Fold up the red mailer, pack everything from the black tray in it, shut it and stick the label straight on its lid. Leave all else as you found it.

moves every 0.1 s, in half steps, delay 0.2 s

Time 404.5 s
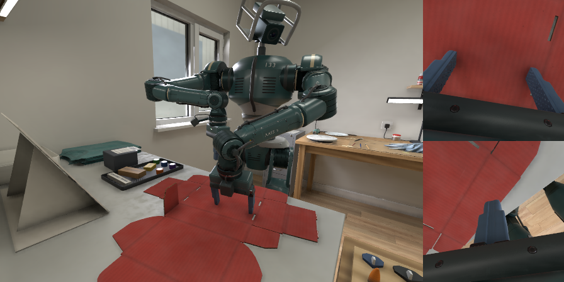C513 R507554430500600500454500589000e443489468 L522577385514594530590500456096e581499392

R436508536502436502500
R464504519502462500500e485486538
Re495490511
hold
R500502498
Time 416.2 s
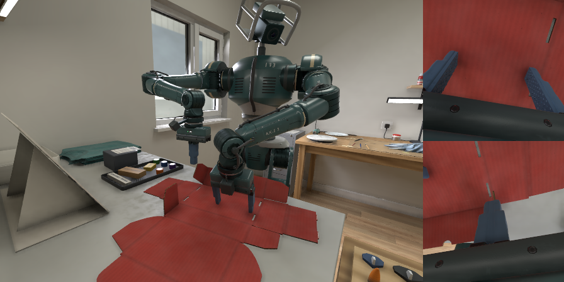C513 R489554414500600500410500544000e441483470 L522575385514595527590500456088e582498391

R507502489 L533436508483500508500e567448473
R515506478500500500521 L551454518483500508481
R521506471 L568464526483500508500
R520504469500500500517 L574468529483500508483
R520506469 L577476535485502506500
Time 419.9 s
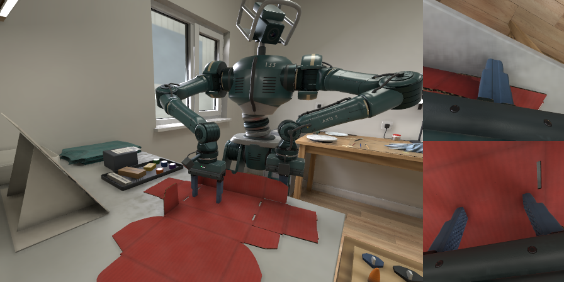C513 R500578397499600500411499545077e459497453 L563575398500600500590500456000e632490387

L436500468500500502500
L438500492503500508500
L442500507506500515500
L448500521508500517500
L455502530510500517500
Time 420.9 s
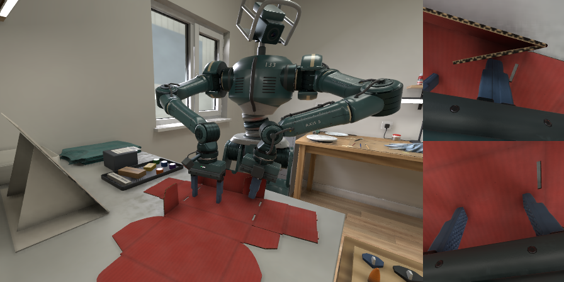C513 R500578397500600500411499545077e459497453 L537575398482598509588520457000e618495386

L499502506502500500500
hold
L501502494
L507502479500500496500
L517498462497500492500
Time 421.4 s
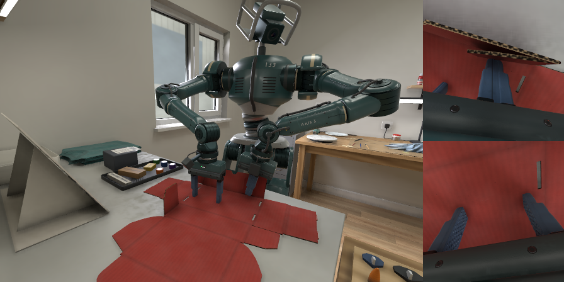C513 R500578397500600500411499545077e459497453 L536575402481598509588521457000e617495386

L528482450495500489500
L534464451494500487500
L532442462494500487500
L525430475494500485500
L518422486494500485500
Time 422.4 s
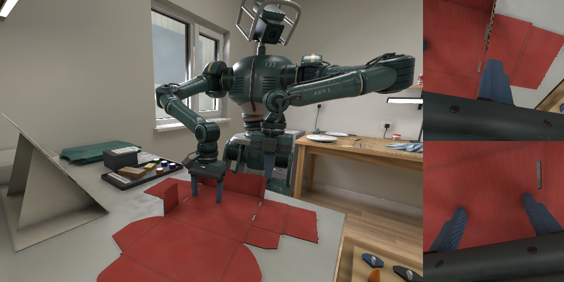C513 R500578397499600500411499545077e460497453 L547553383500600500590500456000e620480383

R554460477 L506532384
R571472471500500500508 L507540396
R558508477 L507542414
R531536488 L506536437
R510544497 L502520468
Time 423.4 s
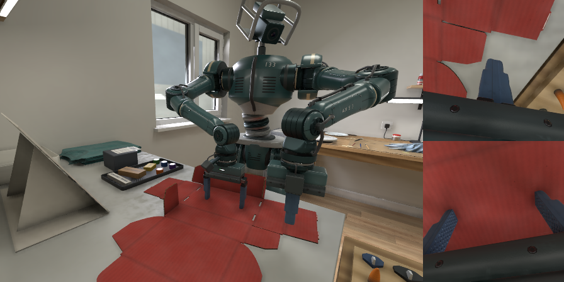C513 R514578391499600500411499545106e471498446 L548564348500600500590500456000e611487384

hold
hold
L498534496e492508503
L496562497e480524504
L494566499e479530507
L496548499
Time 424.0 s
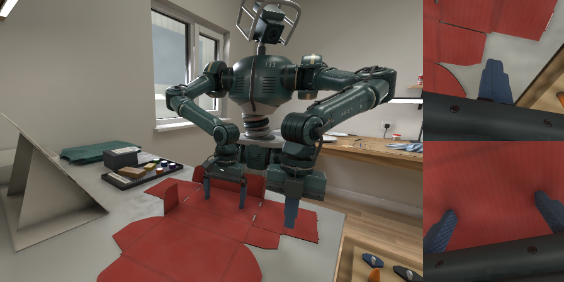C513 R514578391499600500411499545106e471498446 L548568348500600500590500456000e611488384

L498534498
L496524499
L492514501
L488506503
hold
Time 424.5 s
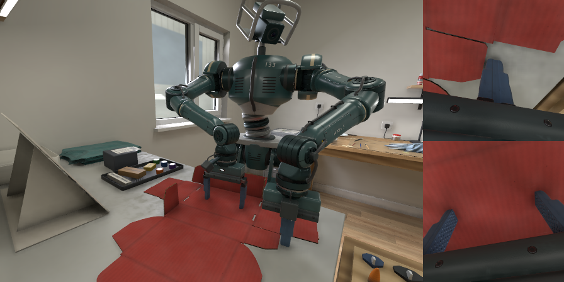C513 R514578391500600500411499545106e471498446 L547578349500600500590500456000e606494385

L494500501
L494500501503502506500
L494498501505502509500
L494494501508500517500
L494490501511500523500
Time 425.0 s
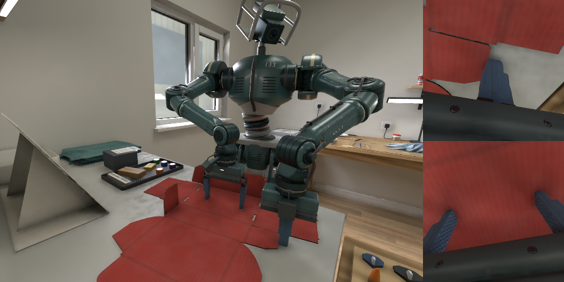C513 R514578391500600500411499545106e471498446 L546578349498600501590502456000e606494385

L492490501513500527500
L492488501514500529500
L488484503513500527500
L485482506511502521500
L479482509508502513500
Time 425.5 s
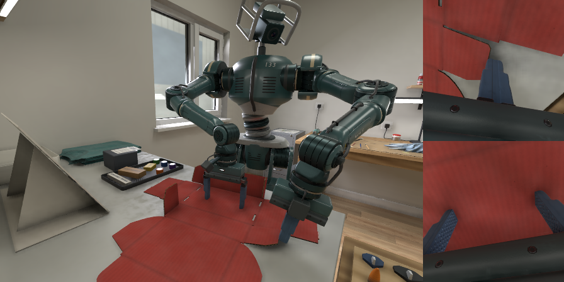C513 R514578391500600500411499545106e471498446 L546575349478597511587525458000e614496386

L473482511505500509500
L466480514
L456482520e485488496
L447486525
L445490531
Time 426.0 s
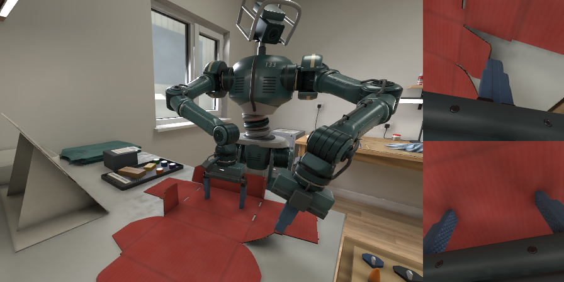C513 R514578391499600500411499545106e471498446 L543569350470594514585533459000e617496386

L442498533
L444510533
L445522531
L452508520
L456514520
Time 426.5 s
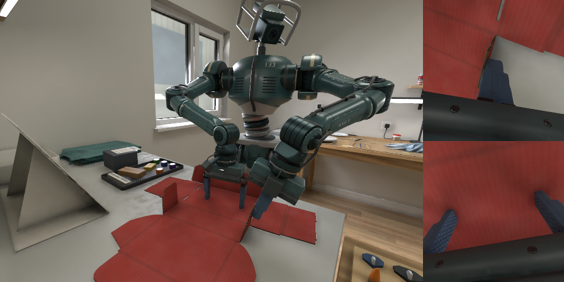C513 R514578391500600500411499545106e471499446 L530566357470594515584534458000e611494385

L458522517
L462530515e465510506
L467536512e467512508
L479536509
L487532506
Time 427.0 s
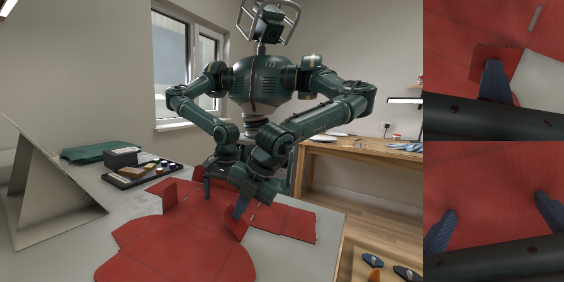C513 R514578391500600500411499545106e471498446 L519571362469594515584534459000e601497386

L494520501
L498510498
hold
L501500496
L511486493497500492500
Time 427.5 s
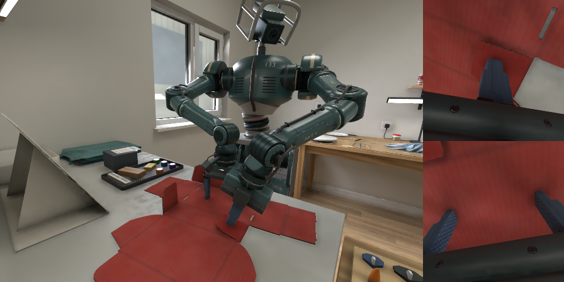C513 R514578391500600500411499545106e471498446 L517576364469594515584534459000e597500388

L523468487492500483500
L532448482487500475500
L538434479486500469500
L538426479486500467500e490432487
L532428482486496467514
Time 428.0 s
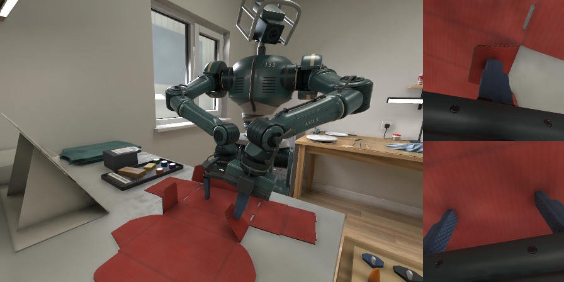C513 R514578391500600500411499545106e471498446 L522567361482598508588520457000e599494386

L518450486493478477500
L504476487501460488526
L499492488503448494500
L499494490503446496522
L499496492501446496500
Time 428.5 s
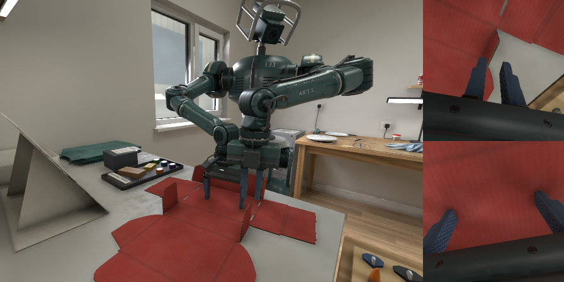C513 R514578391500600500411499545106e471499446 L528554357501600501597499474024e596482384

L499498494501446496519
L498500496501448496500e486492502
L500502496503448496519
L501502496503446496500
L502504498503446496518
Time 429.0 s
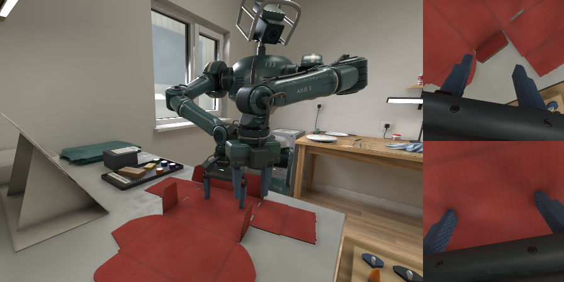C513 R514578391500600500411499545106e471498446 L528553356504600503597495523060e593481385

L500504500501446496500
L500506502501448496518
L502508504501448496500
L504510503503446496519
L504512503503446496500e502502500
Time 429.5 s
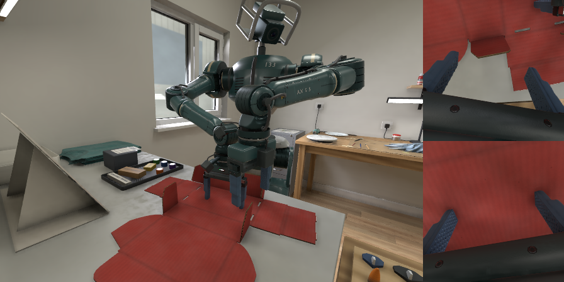C513 R514578391500600500411499545106e471498446 L528553357505600507575491566095e591482385

L502512504503450496500e504498501
L500508502502468498500
L500504500
hold
hold
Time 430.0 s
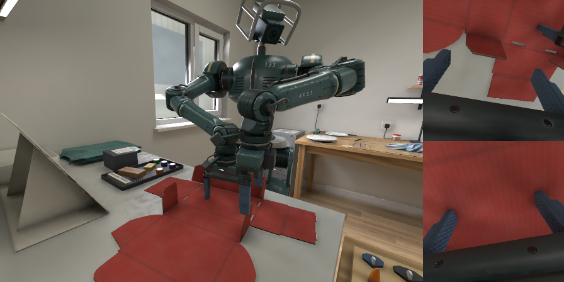C513 R514578391500600500411499545106e471498446 L529555358505599511544488589110e592483385

L498530498500502500500
L496556500500504498500
L495572505500504498500
L495564505500504500500
L501542510
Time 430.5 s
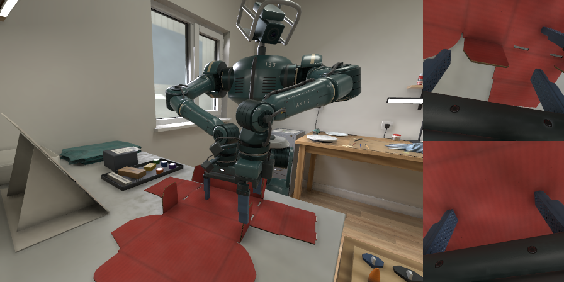C513 R514578391500600500411499545106e471498446 L528562359506599511545488588110e590486386

L506514513
L508492515
L508478513
L510472517e523474489
L513470523
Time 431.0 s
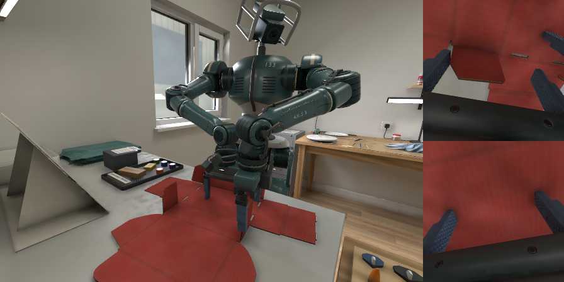C513 R514578391500600500411499545106e471498446 L529567362505599510546488588110e591490386

L516468528504500498500
L519468536508500497500
L521472542510500497500
L524478545509502495500
L524486547
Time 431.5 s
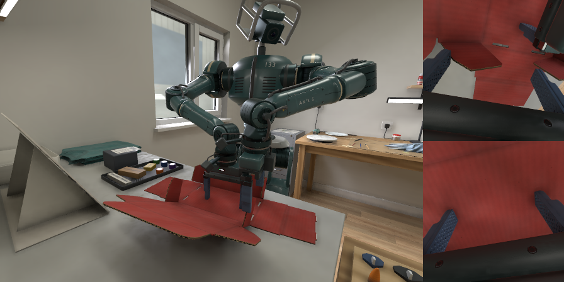C513 R514578391500600500411499545106e471498446 L533559369506599512546487588110e598484384

L524494547
L526502545506500497500e524490497
L523508541507500495500e522494499
L521512538507500495500
L518516534508500497486
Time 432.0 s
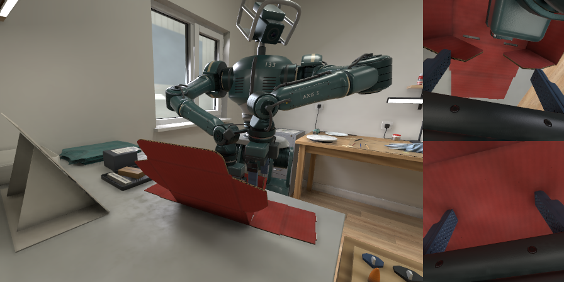C513 R514578391499600500411499545106e471498446 L539555380508599515547483587110e606481383

L513518521
L505518507502500500471
L500516496
L497516492500500500474
L497516488
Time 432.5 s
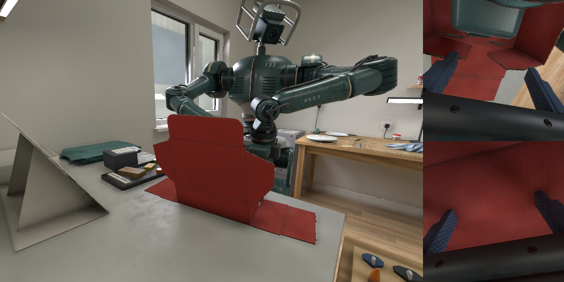C513 R514578391500600500411499545106e471499446 L542557386508598516546482587087e609482383

L495516489498500500476
L495516489
L495518491496500500479
L495518489494500503500
L495518491495500505481
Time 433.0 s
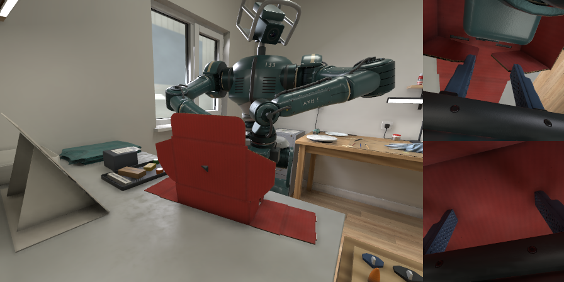C513 R514578391499600500411499545106e471499446 L541560383507599514547484587045e608483383

L497520490495500505500
L497520492494500503488
L499520494487500506500
L500518496483500508500
L500518496489500505500
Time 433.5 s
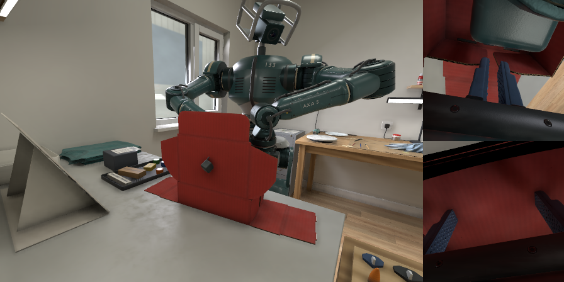C513 R514578391499600500411499545106e471499446 L540562382504600508547491588013e609484383

L502518498496500502500
hold
hold
R493486505492498503486
R485448510485500506472
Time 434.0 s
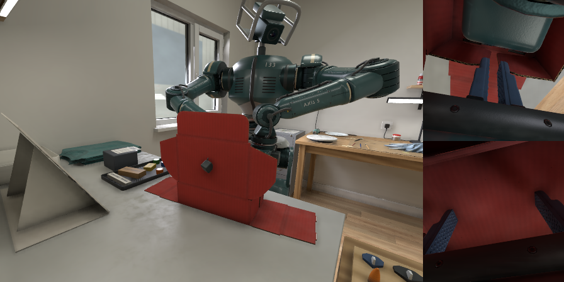C513 R514578391499600500411499545106e471499446 L539563381499600499547501588013e611483383

R473416513481500508500
R466412518481502508468
R455426524481502510500
R443444529483502510472
R430466537483502510500
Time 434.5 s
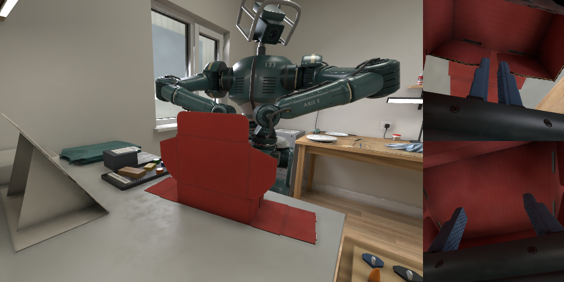C513 R508562395493599486411500546073e460489450 L539563381499600500547501588013e611483383

R420484540483502508476
R417496543483502508500
R422508538483502508500
R448550521
R476590503496500502500
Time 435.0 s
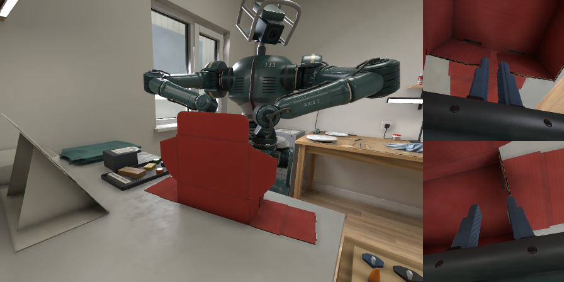C513 R489555405484594470412500547036e444482465 L539563381499600500547501588013e612483383

R491598493
R497580492500500500492
R501548494
R505520495500500500484
R505502493
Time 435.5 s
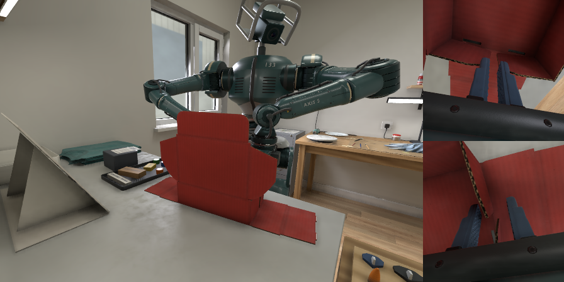C513 R484574406482593467412500547036e443491470 L539563381499600500547501588013e612483383

R505500495500500500464
hold
hold
hold
hold
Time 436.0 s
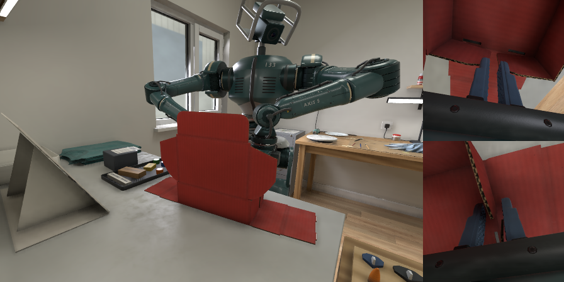C513 R485575405482593467412500547019e444493468 L539563381499600500547501588013e611483383

hold
hold
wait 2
R498508498
R498514500 L502512498502494498503
R498516500 L509484495502464498503e508488499
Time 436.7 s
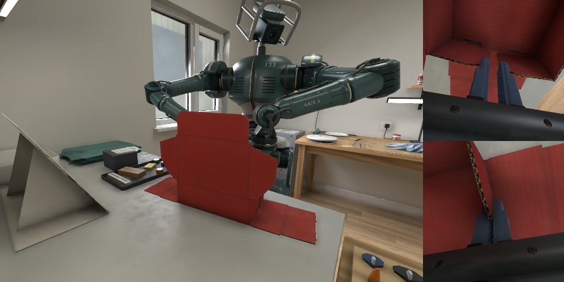C513 R485575405482593467412500547002e444493468 L540563381499600500547501588013e611483383

L523458487502432500496e526472499
L547466472500414500500
L571496459500408500500
L587520451502406500500
L590528448502404500492
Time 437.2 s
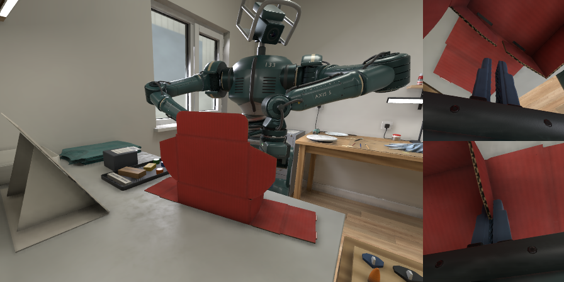C513 R485575405482593466412500547002e444493468 L547557378500600500500500600008e617479383

L592530448500406500500e571508519
L591530450500408500500e563504520
L579526458500420500500e553504520
L562522466502436500500e534506514
L533512478500462500500
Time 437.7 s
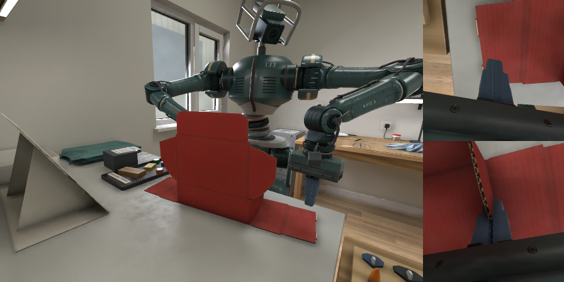C513 R485575405482593467412500547002e444493468 L571564365499600500425500566000e636482387

hold
L500500498
L500500500
L500506500
L498530498
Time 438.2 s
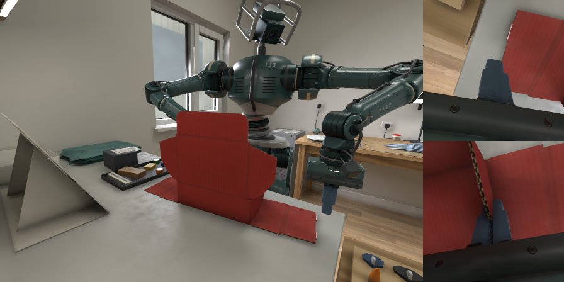C513 R485575405482593467412500547002e444493468 L577566361499600500412499547000e641482390

L496554499
L496554499
L496540499
L496528499
L496522500
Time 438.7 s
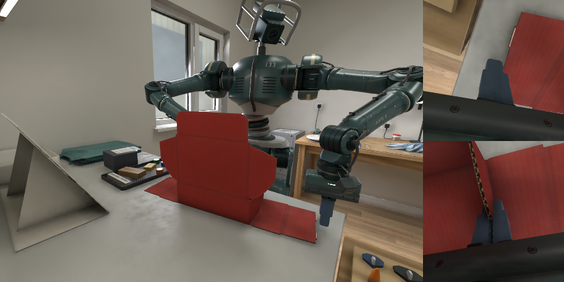C513 R485575405482593467412500547002e444493468 L576575361499600500412499547000e639486389

L490514503
L485504506
hold
L494500501
L496498500502500504500
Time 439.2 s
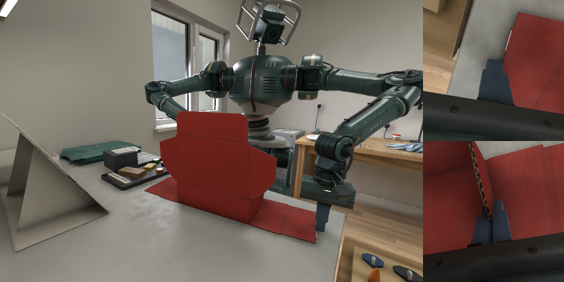C513 R485575405482593467412500547002e444493468 L575579362500600500412500547000e636488389

L494496501505500509500
L494492501508500515500
L494488501511500521500
L494486501515500526500
L492486503516500530500
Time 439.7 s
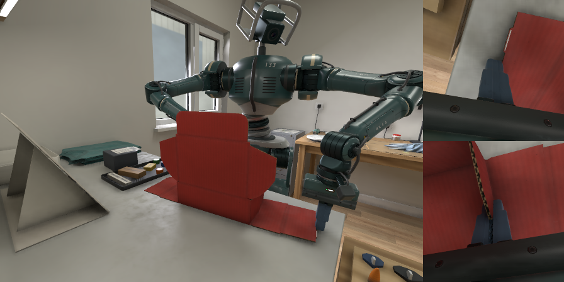C513 R485575405482593467412500547002e444493468 L575577362493600504412492547000e638489389

L490484503516500530500
L487480506514500529500
L479478507511500523500
L473478511508500517500e504496501
L464474517510500517500
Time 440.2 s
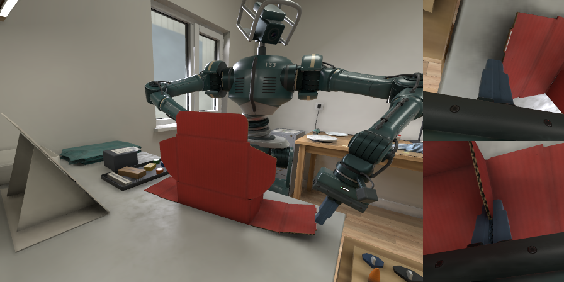C513 R485575405482593467412500547002e444493468 L573573363468593517418464544000e646490393

L456474522513500523514
L455488524513500525500
L460502521513500523527
L470506516510500519500
L475500511508500515540
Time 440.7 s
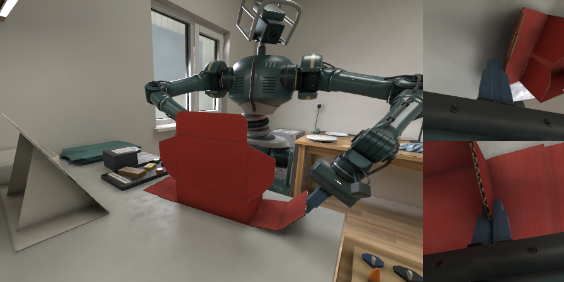C513 R485575405482593467412500547002e444493468 L565568367453584525425446540000e647491394

L477486511508500515500
L479474511508502517540
L485470506508500517535
L483472508510500517537
L477482511508500513500
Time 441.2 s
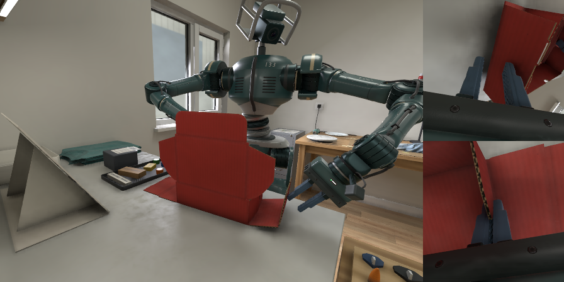C513 R485575405482593467412500547002e444493468 L559564370441574532435433535032e647494395

L471494514505500509527
L471506514
L477516511502500502525
L487516506
hold
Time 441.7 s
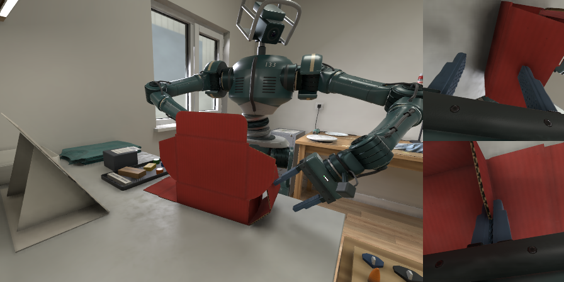C513 R485575405482593467412499547002e444493468 L554562373434567535441426531077e647496395

hold
L498504500
L489508505
L477512511e485502492
L471516514e483504492
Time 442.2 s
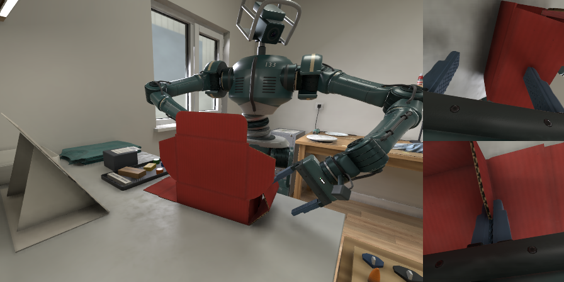C513 R485575405482593467412500547002e444493468 L552563374434566535441425531089e645498395

L471514514e483504492
L481510508
hold
hold
L500502498500500498470
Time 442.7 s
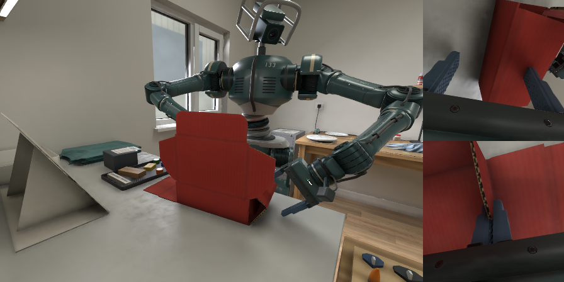C513 R485575405482593467412500547002e444493468 L547565377434566535441425531089e642499394

hold
hold
hold
hold
hold
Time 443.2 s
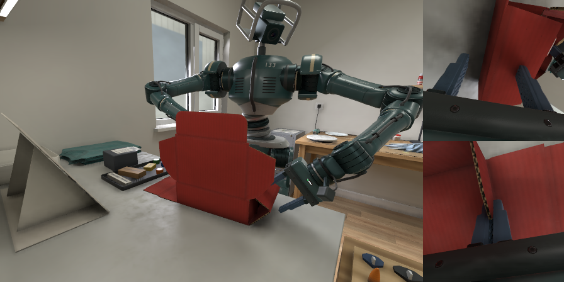C513 R485575405482593467412500547002e444493468 L547565377434567535441426531061e642498394

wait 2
L479486509500500500500
L460470519
L449468527495500493500
L451482526492500483500
L460496521484502466500
